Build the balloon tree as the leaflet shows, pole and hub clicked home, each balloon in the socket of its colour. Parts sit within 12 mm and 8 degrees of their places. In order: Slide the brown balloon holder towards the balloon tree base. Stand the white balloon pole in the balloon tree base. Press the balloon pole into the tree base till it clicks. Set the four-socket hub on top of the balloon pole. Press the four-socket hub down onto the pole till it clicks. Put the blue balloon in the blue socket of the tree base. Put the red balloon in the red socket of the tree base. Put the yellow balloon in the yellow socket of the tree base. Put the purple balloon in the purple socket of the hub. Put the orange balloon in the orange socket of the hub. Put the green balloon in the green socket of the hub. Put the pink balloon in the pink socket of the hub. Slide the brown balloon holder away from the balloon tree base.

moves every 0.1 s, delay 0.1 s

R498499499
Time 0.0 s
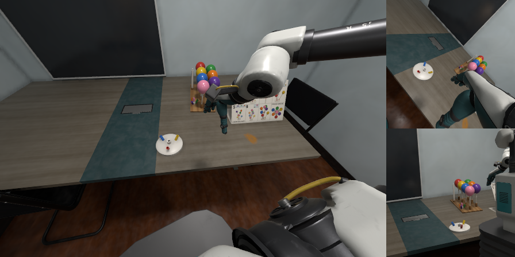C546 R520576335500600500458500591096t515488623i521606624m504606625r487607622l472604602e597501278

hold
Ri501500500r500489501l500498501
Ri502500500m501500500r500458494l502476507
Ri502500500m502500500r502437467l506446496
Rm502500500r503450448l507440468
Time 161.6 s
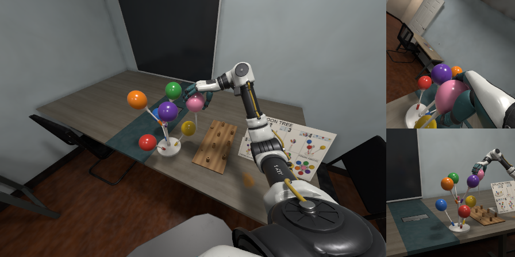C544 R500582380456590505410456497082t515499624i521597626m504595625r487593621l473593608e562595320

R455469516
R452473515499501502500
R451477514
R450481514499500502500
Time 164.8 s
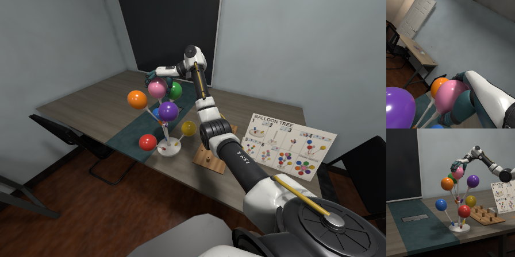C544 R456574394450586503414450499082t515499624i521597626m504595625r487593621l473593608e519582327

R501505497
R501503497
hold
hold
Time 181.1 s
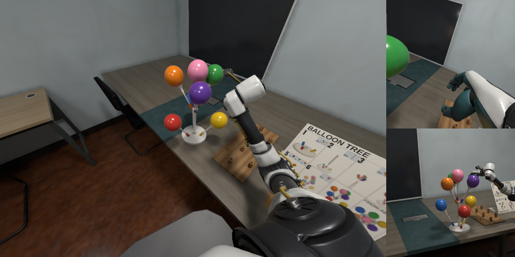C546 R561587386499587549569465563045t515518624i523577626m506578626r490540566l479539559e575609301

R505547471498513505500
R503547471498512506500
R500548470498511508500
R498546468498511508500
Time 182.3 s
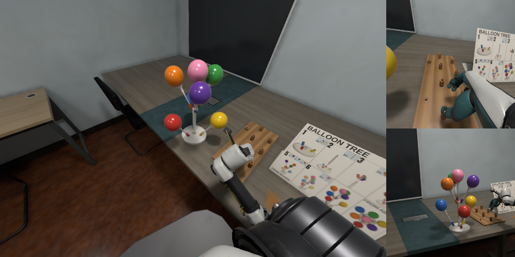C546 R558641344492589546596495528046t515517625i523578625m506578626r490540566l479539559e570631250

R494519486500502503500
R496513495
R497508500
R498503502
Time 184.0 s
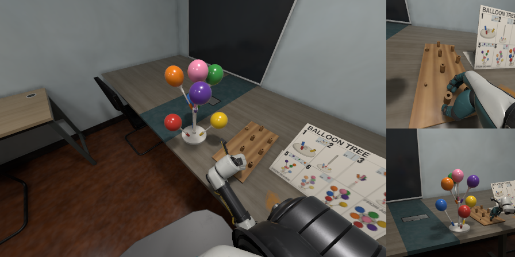C546 R555657344490589545597498525037t515521625i523573625m506573626r490540566l479539559e561633242

R499499500t500503499i500498499m500498499r500500499l500501500
Rt500510498i500494499m500493498r500500498l500500499
Rt499500501i500495501m500495501r500500501l500500501
Ri500491501m500492501
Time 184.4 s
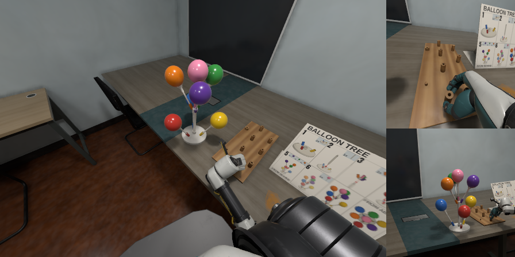C546 R555658344490589545597498525026t516529623i523570624m506569624r490540565l478539559e561633242

Rt500500501i500497500m500497501
Rt500502501i500496500m500501500
Rt500503501i500499500m500501500
Rt500504499i500498499m500497499
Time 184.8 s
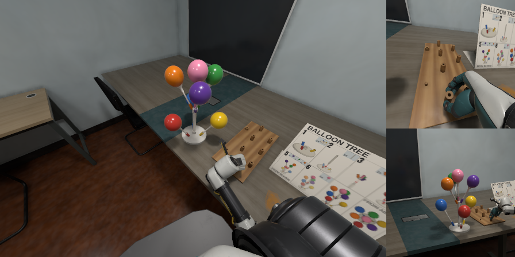C546 R555658344490589545597498525019t515530624i524563625m506564625r490540566l478539559e561633242

Rt502517494i499491497m500489496r500500498l501500498
Rt502520492i498489496m500488495r500500497
Rt502523491i498488496m499488495r500500497l501500497
Rt503524490i498488496m499487495r500500497
Rt503526489i498486495m499486494r500500497l501500498
Rt504528488i497485495m500484494r500500497l500500498
Rt504530486i497484494m500483493r500500497l500500498
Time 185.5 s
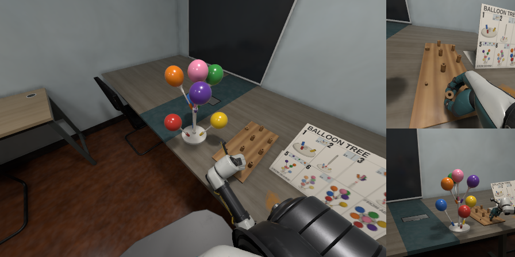C546 R555658344490589545597498525013t515534624i524561625m506562625r490540562l479539556e561633242

Rr500500497l500500498
Rt504527488i498486494m499485493r500501497l500501498
R498498501t503522491i498489496m499488495l500501498
Rt502518494i498491497m499490496l500501498
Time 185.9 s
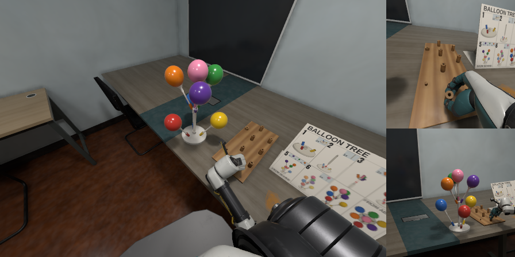C546 R555658344490589545597498525013t515534624i524560625m506562625r490540558l479540553e561633242

Rt502514496i498493498m500491497r499501499
Rt502512496i498494498m500492497l500501499
Rt502511496i498495498m500494497r500501499
R500499501t502516494i498492497m500491496r500502500
R502499503t504529487i497486494m499485493r500501500l500500501
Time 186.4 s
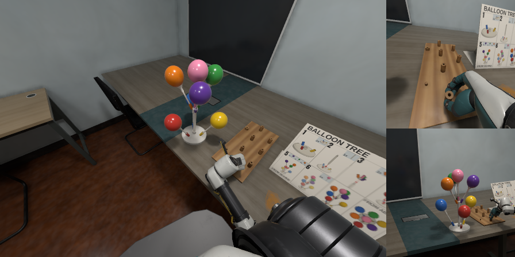C546 R554658344490589545597498525014t515533624i524561625m506562625r490541557l478541551e560634242

R505498506t506538481i497482492m499481491
R510498510i497483493
R515498515501501499500t507539480l501500499
R520499521501502499500i497486494r500501499
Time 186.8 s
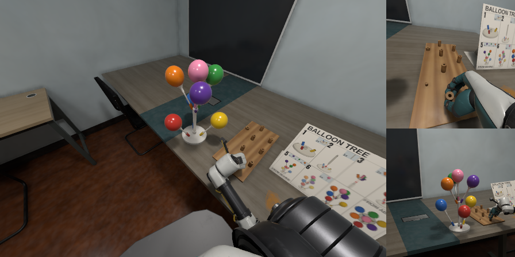C546 R557658347490589545597499525012t514532624i524557624m504560624r490542557l478541552e564633245

R523499524500502500500
R525499526500502500500t507537481i497487494
R526499527t507536483i497488495m501483492
R525499526500502500500t507534484m501484492
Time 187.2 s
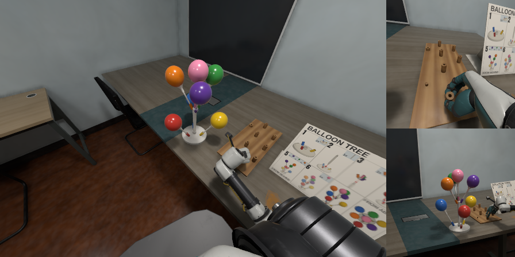C546 R565658355491589545597498523011t514532624i524557624m504560625r490543556l479541551e575629254

R525499526500502499500t507533485i497489496
R525499526500502499500t507532486i497490496m501485493
R525499526501502499500t506531486m501486493
R526499527501503500500t506530487i498491496m501487494
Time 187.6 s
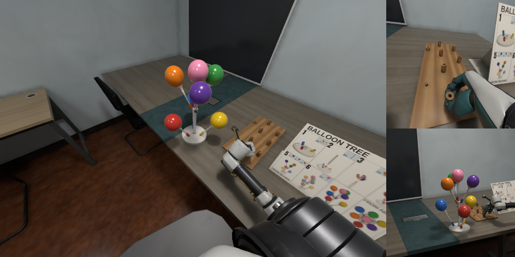C546 R574658365492589545598498522012t514532624i524557624m504560624r490543556l479541551e582624263

R526499526
R526499526500502500500t506532486i498490496
R525499526500502499500m500486494
R526499526500502499500t506533485i497489495m500486493
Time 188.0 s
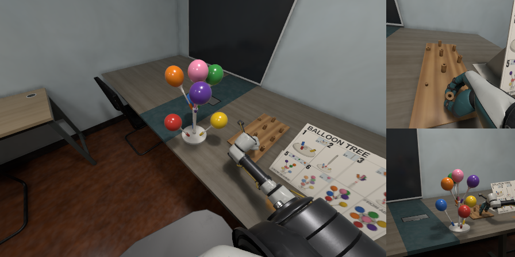C546 R584658375492589546598499519012t514532624i524557624m505560624r490543556l479541551e586619271

R526499526500502499500
R526499525501502499500t507534484
R526498525501502499500t507537482i498488495m500485493
R526498525500502499500t508539480i498487494m500484492
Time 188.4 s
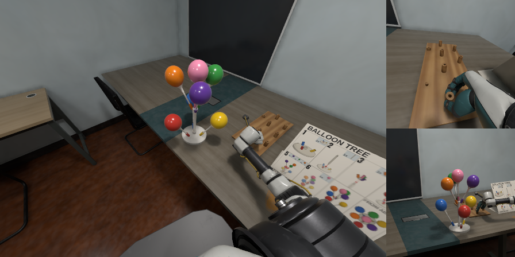C546 R594658386493589546598499517012t514532624i523557624m505560624r490543556l479541551e585617279

R526499526500502500500
R525499526501502500500m500483492
R526498525501503499500t507538481
R526498524
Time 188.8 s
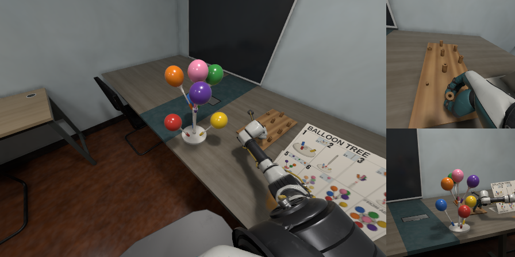C546 R603658396494589546599499515012t514532624i523557624m504560624r490543556l479541551e581614288

R524499523
R520499519500502500500
R515499514
R511499509
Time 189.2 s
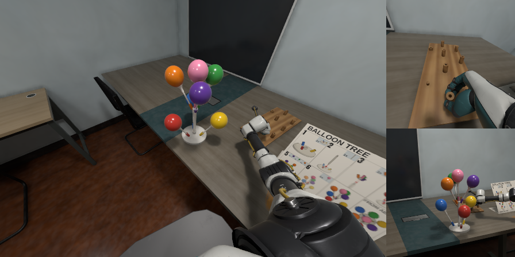C546 R612658405495589546599499513012t514532624i523557624m503559624r490543556l479541551e575610300

R507499505
hold
R503498500
hold
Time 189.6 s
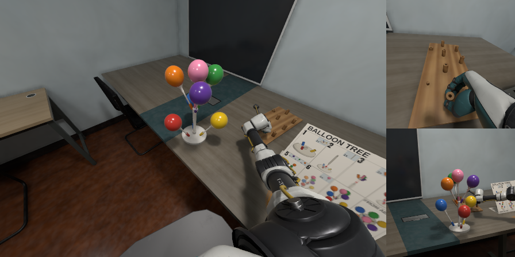C546 R615658408495589546599499513012t514532624i523557624m503560624r490543556l479541551e573608304

hold
Rt504526490i498491497m502488495
Rt501506499i499498500m501497499
Rt500498500i500501500m499501500
Rt500496500i500503500m499503500
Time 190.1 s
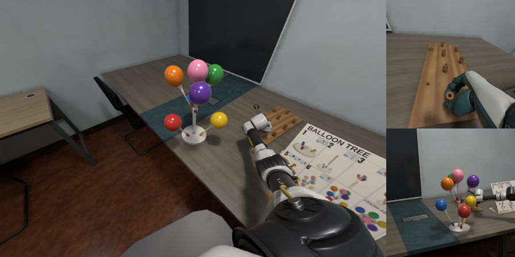C546 R615658408496589546599498512013t515532624i523558625m504560625r490543556l479541551e572607304

R499499498t500493499i500506499m499507500r500499501l500500501
Rt500491500i500511500m501511500r500498503l500499503
Rt500495501i500509501m502507501r500499503l501497504
Ri500505501m503503501r500499506l500498505
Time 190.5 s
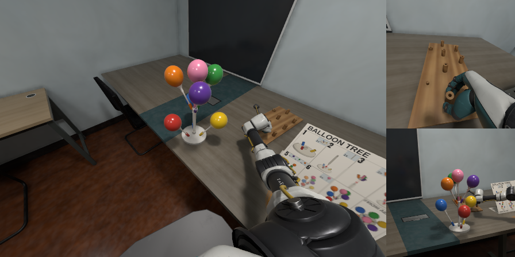C546 R615658407496589546599498512027t514524624i523565624m503567625r490542557l478541552e572608303

R499497498t501493500i500509500m502508500
R500495497t501481500i500520500m501520500l500500502
R500492496t500471500i500530501m500530500r500500502l501500502
R501487493t500473498i500527499m500527500r500500502
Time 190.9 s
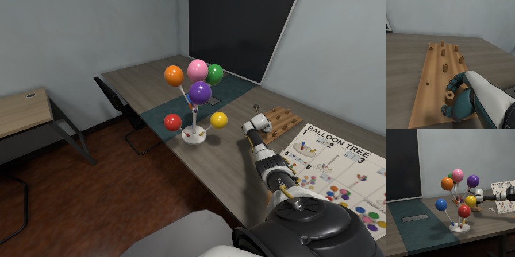C546 R615658407496589546599498512050t515515625i524579625m506579625r490541563l478539557e572608303

R500482491l500500502
R501477488r500500502
R500472486r500499501l500500501
R501465486499501500500t500499500r500499501
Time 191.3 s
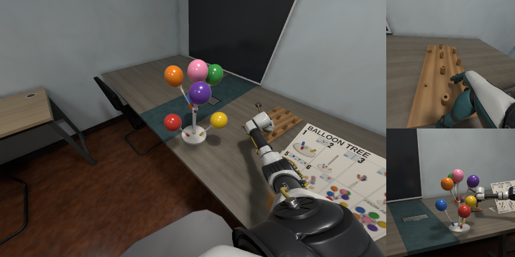C546 R615652404496589546599498512096t515489623i524606624m506606625r490541565l478539559e579608298

R500461488498501499500
R499461491499500500500
R499467493
R500476495501499500500
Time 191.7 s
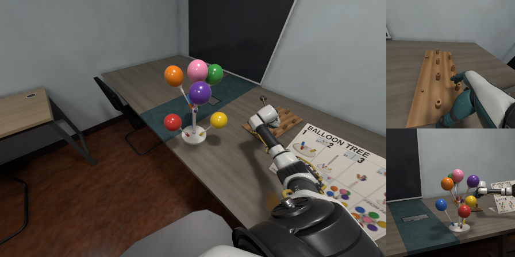C546 R616638400497589545599498511096t515488623i524606624m506606625r490540566l478539559e589603294

R500485497
R500493498501500500500
hold
R499498499
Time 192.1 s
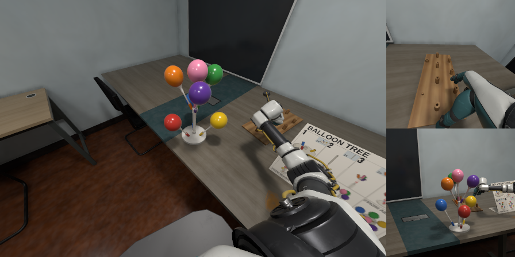C546 R616632399497589546599498512096t515488623i524606624m506606625r490540566l478539559e593599292

hold
hold
hold
R499498498
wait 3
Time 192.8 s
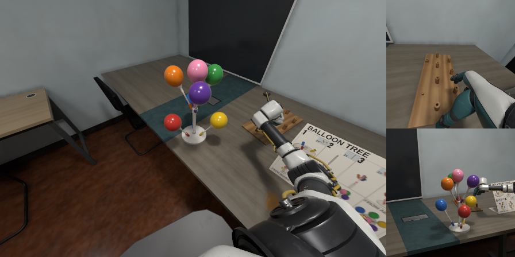C546 R616632399497589546599498512096t515488623i524606624m506606625r490540566l478539559e594599292

hold
hold
hold
hold
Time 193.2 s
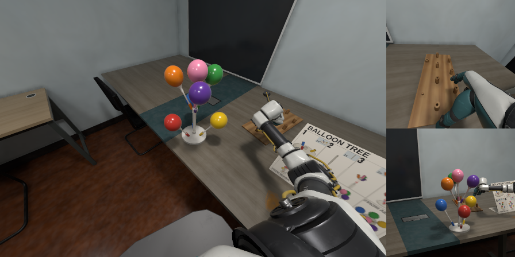C546 R616632399497589546599498512096t515488623i524606624m506606625r490540566l478539559e594599292

hold
hold
hold
hold
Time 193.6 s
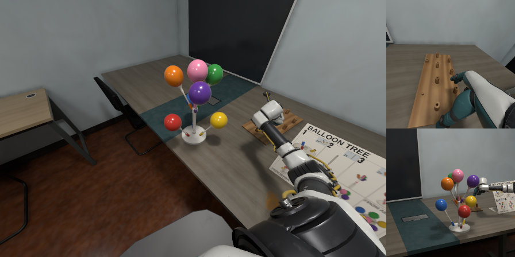C546 R616632399497589546599498512096t515488623i524606624m506606625r490540566l478539559e594599292

done
